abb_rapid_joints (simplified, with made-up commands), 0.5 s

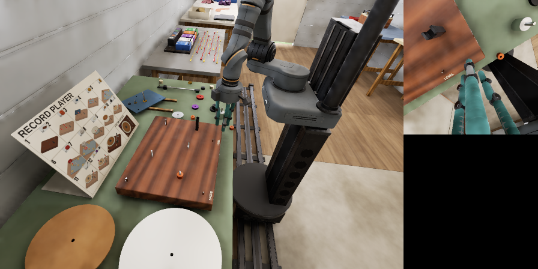R joints 27 -88 23 134 -7 26 48, 331 168 96, 1 1 -100, 14 -99 -1, 38. Torso joints 742. Base. Camera 370 890 651, 5 -75 -66, -99 -12 6
MoveAbsJ [26.8,-88.4,22.8,133.7,-7.4,26.4,47.6], v10, fine, tool0;
g_MoveTo 37.5;
Set_torso [742.5];
Set_base [0.0,0.0,0.0];

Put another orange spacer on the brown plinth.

MoveAbsJ [56.0,-112.3,27.6,140.4,-3.5,13.7,45.1], v300, fine, tool0;
